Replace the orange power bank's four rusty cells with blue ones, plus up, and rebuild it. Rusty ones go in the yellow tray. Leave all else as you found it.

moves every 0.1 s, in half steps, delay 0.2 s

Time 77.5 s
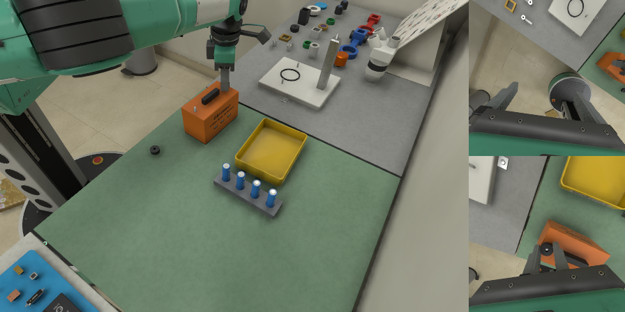C550 R498620411500600499510499400024e457540330 L493572481500600500481500402110e436548548

R498498499502384501500
R498498499502382501500
R498498499502382501500
R498498499502384501500
R498498499502386501500
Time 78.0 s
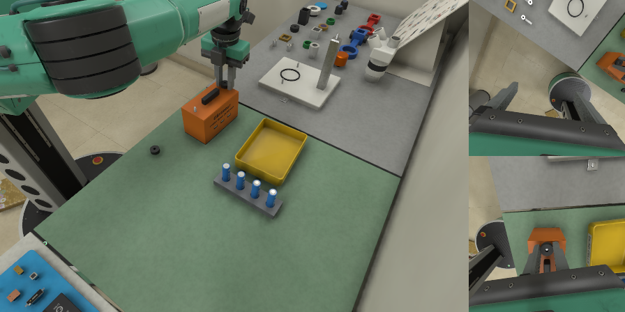C550 R498620411500600499594499465024e458546328 L493572481500600500481500402110e436548548

R496498498502382501500e503520497
R498498499502382501500
R498498499501386503500
R498498499501386503500
R498498499502384501500e502512501
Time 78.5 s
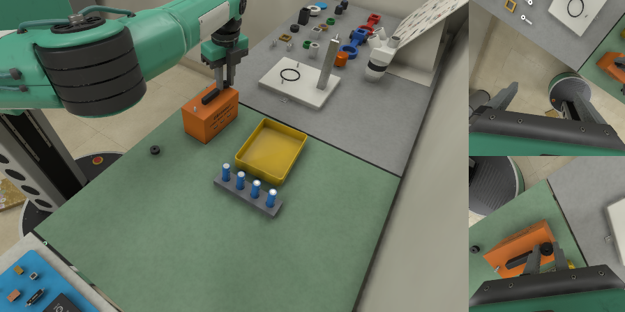C550 R498620411501600500572500569024e459551327 L493572481500600500481500402110e436548548

R498498499500384500500
R498498499500384500500
R498498499502392501506
R498498499502434501500
R497500497500484500500
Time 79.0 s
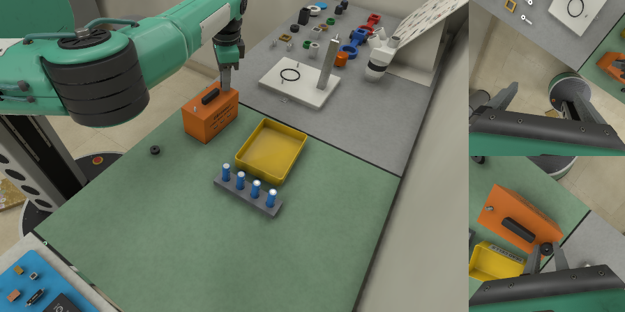C550 R498620411500600499471501596024e460555326 L493572481500600500481500402110e436548548

R497498497498546499500
R496498498498594499500
R498498499501614498500e498486504
R498498499501616498500
R498496499500616500500
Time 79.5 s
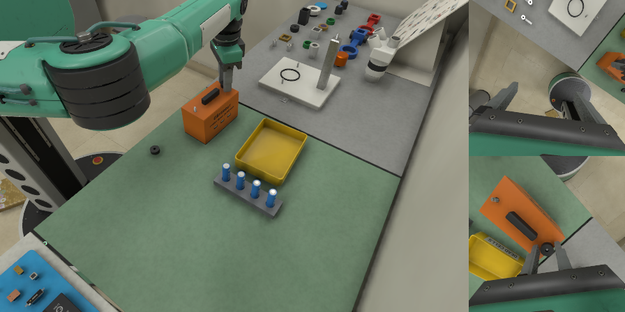C550 R498620411500600499477501597030e460555326 L493572481500600500481500402110e436548548

R498498499500616500500
R497498497500618500500
R496498498500616500500e499482508
R498498499498616499500
R498498499498616499500
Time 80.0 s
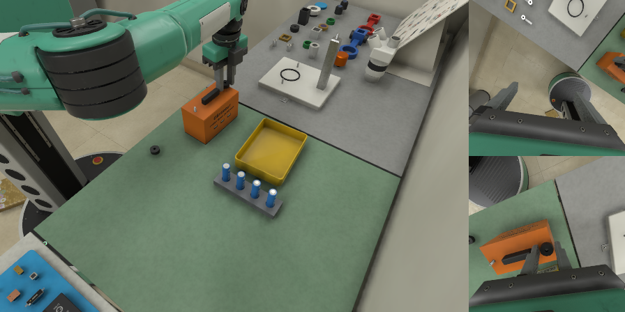C550 R498620411500600500578500563030e459551326 L493572481500600500481500402110e436548548

R496498498500616500500
R497498497501616498500
R498498499499616497500
R498498499498616499500
R498498499500616500500e497478512
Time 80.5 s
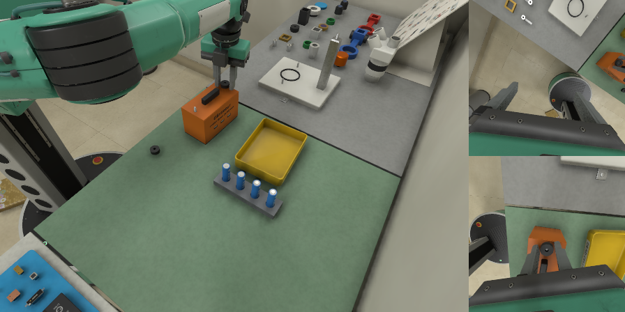C550 R498620411500600500591500459030e458546328 L493572481500600500481500402110e436548548

R498496499500616500500
R496496498500616500500
R497498497498616499500
R497498497498616499500
R498498499500618500500
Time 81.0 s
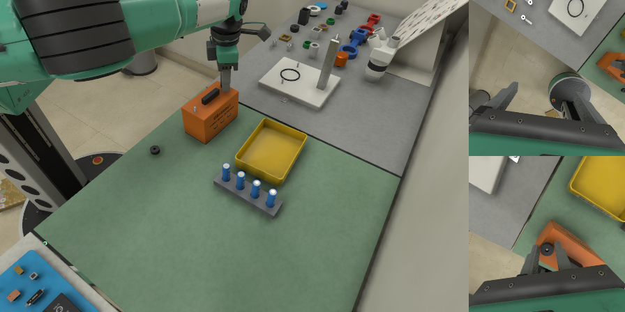C550 R498620411500600500503500400030e457540330 L493572481500600500481500402110e436548548

R498498499500618500500
R498498499498616499500e490468524
R498498499498616499500
R496496498500608500497
R497498497500568500500
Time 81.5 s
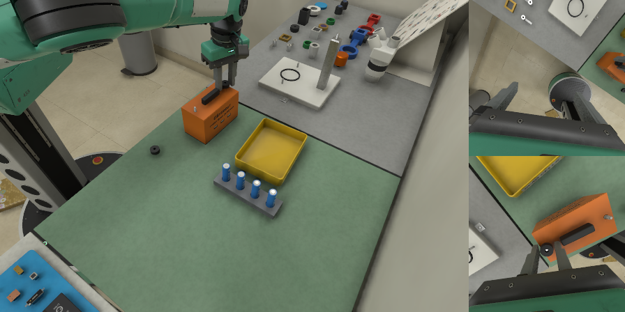C550 R498620411500600500417500444030e455532334 L493572481500600500481500402110e436548548

R499498497500522500497
R498498499500502500497
R498498499500500500497
R498498499500500500497
hold
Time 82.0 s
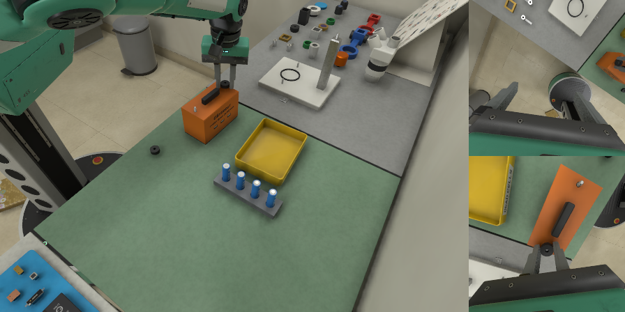C550 R498620411500600500400500504024e454528337 L493572481500600500481500402110e436548548

R498498499500498500497
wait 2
R498498499500452500500
R498498499500402500500
R498498499502384501500
R496498498502382501500
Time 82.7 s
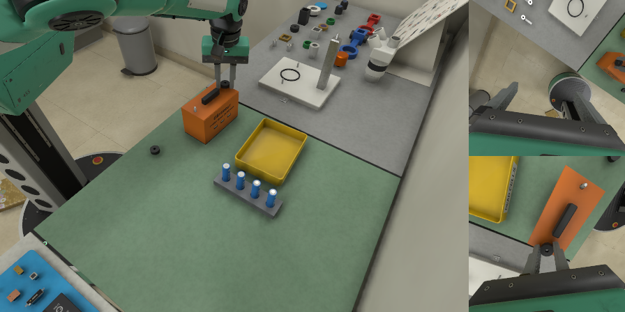C550 R498620411500600499401500489024e454529336 L493572481500600500481500402110e436548548

R496498498502384501500
R496498498502382501500
R496498498502384501500
R496498498502384501500
R496498498502384501500e505522493
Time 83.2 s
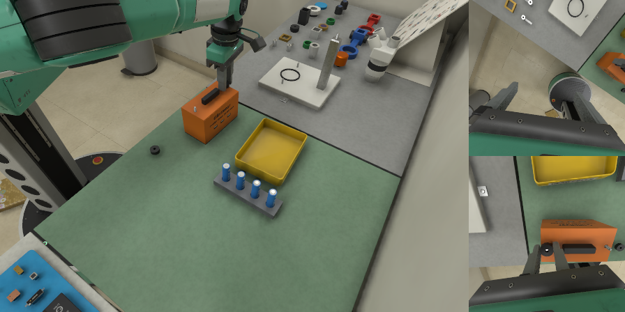C550 R498620411500600500466500406024e457538331 L493572481500600500481500402110e436548548

R497498497502382501500
R497498497502384501500
R497498497502386501500
R497498497502384501500
R497498497502382501500
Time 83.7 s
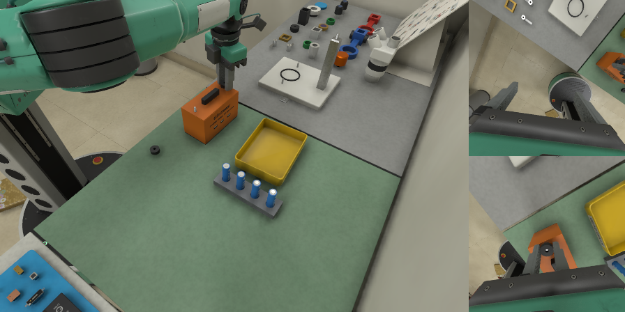C550 R498620411500600500569500428024e458544329 L493572481500600500481500402110e436548548

R497498497500382500500
R497498497500382500500e502512501
R496498498502384501500
R496498498502386501500
R499498497500384500500
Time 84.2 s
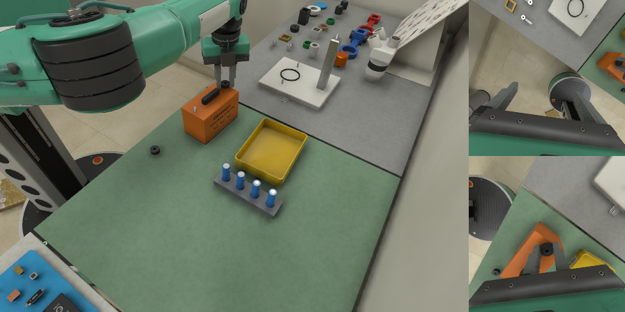C550 R498620411500600500595500531024e459549327 L493572481500600500481500402110e436548548

R499498497500384500500
R498498499500382500497
R498498499500382500500
R498498499502384501500
R498498499502394501506e501506503
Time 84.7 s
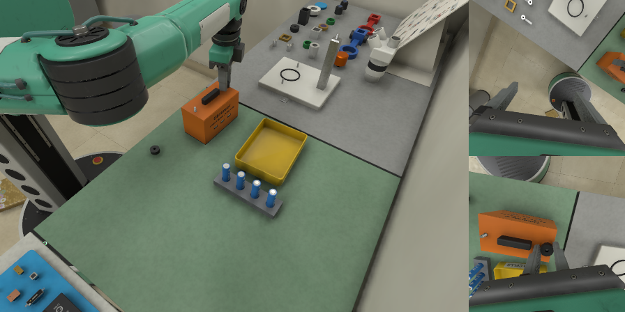C550 R498620411500600500514500599024e459554326 L493572481500600500481500402110e436548548

R498498499500434500500
R498498499500476500500
hold
R497498497500508500500
R496498498500550500500
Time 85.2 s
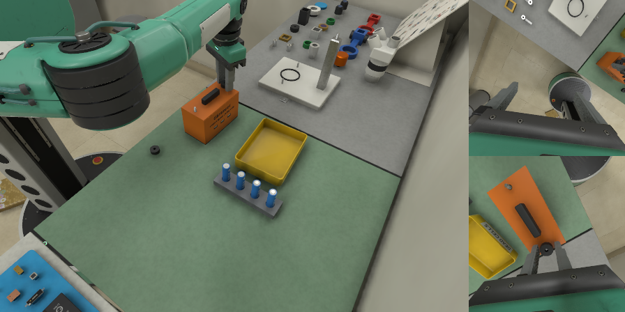C550 R498620411500600500444500583030e460555326 L493572481500600500481500402110e436548548

R498498499500594500500
R498498499498612499500
R498498499498616499500
R498498499501618498500
R496498498501618498500
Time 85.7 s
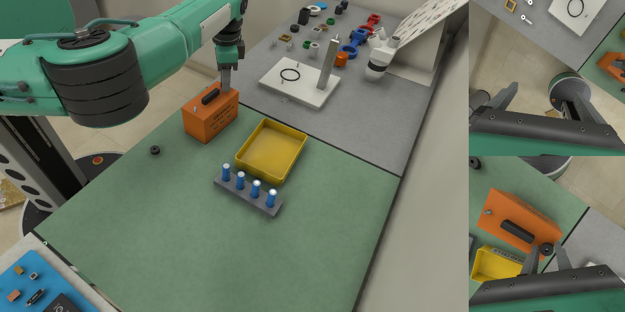C550 R498620411500600499499501600030e459554326 L493572481500600500481500402110e436548548

R497498497500616500500
R498498499500614500500e499482508
R498498499500616500500
R496498498498618499500
R496498498498618499500
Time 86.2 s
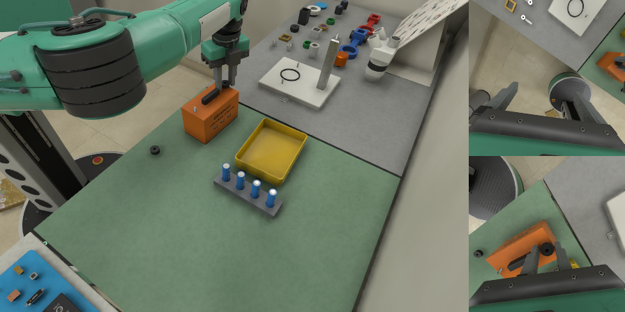C550 R498620411500600500589500545030e459550327 L493572481500600500481500402110e436548548

R498498499500614500500
R498498499501616498500
R498498499498616499500
R496498498498616499500e496476514
R498496499500616500500
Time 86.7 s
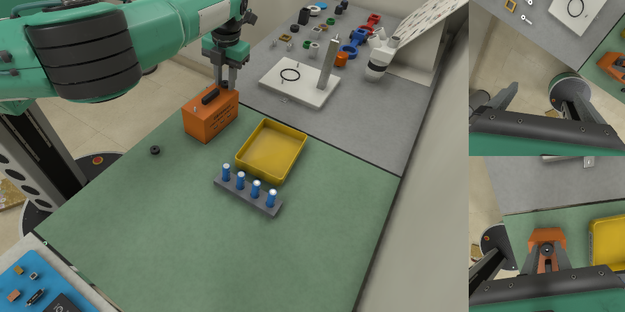C550 R498620411500600500586500449030e458546328 L493572481500600500481500402110e436548548

R499496497500616500500
R497498497498616499500
R496498498498618499500
R498498499498618499500
R498498499501616498500e492470518
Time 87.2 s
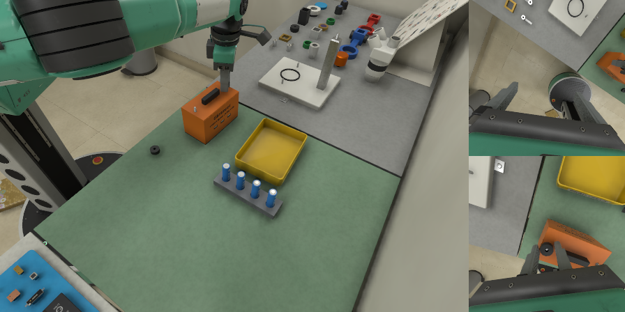C550 R498620411500600500481500402030e457539330 L493572481500600500481500402110e436548548

R497498497500616500500
R497496497500614500500
R498498499498608499497
R498498499498566499500
R498498499500522500500
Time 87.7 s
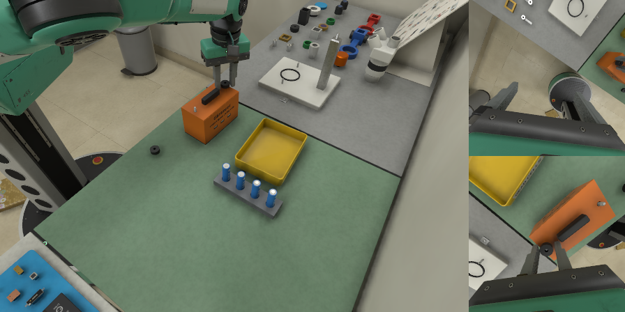C550 R498620411500600500403500474030e455531334 L493572481500600500481500402110e436548548

R498498499502504501497
R499498497500500500500
R497498497500498500497
hold
R497498497500500500497
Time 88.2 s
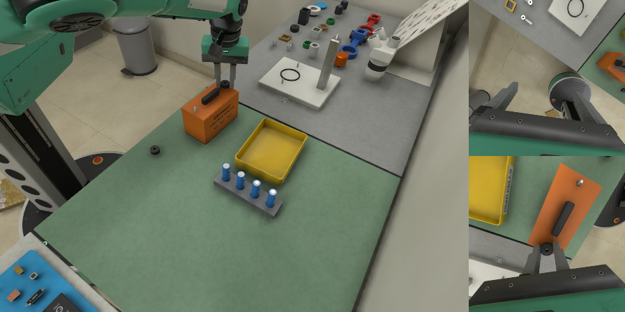C550 R498620411500600500400500504025e454529336 L493572481500600500481500402110e436548548

hold
R497498497500500500497
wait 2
R496498498500450500500
R496498498500402500500
R497498497500384500500
R497498497500384500500
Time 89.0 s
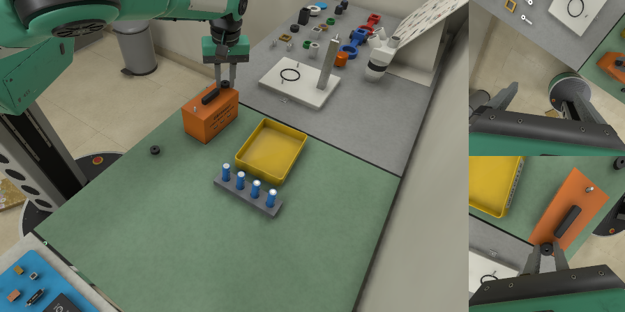C550 R498620411500600500403500478024e454530335 L493572481500600500481500402110e436548548

R498498499502384501500
R498498499502384501500
R498498499502384501500
R498498499502382501500e505522493
R498498499503382499500
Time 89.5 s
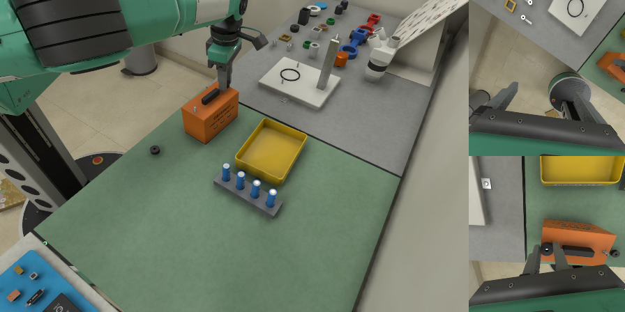C550 R498620411500600500476500403024e457539331 L493572481500600500481500402110e436548548

R498498499503384499500
R498498499502384501500
R498498499502384501500
R498498499502384501500
R498498499502384501500
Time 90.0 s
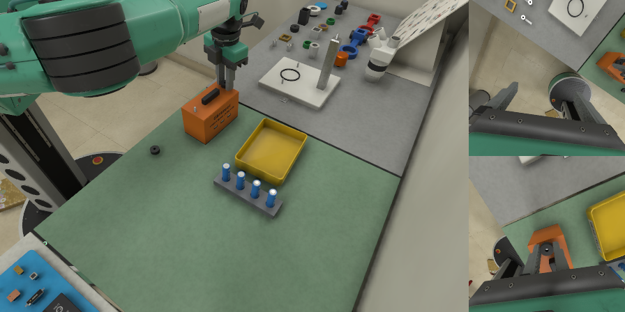C550 R498619411500600499577500436024e458545328 L493572481500600500481500402110e436548548

R498498499502384501500
R498498499502384501500e503516499
R497498501502384501500
R496498500502384501500
R496498498502384501500
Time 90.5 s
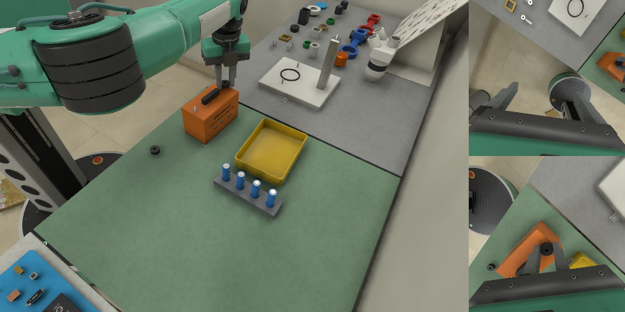C550 R498619411500600500595500530024e459550327 L493572481500600500481500402110e436548548

R496498498502384501500
R496498498502384501500
R496498498502384501500e502512501
R498498499500384500500
R498498499500392500500
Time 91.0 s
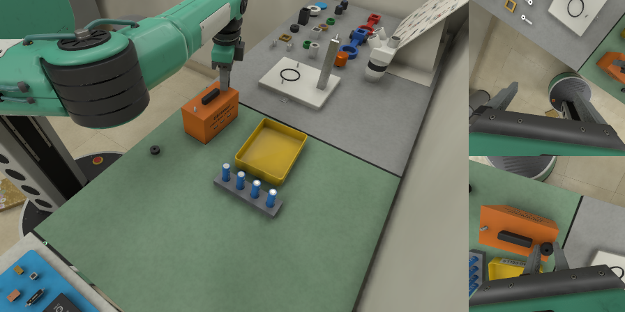C550 R498619411500600500504500600024e460555326 L493572481500600500481500402110e436548548

R498492499500432500500
R496486498
R496488498
hold
hold
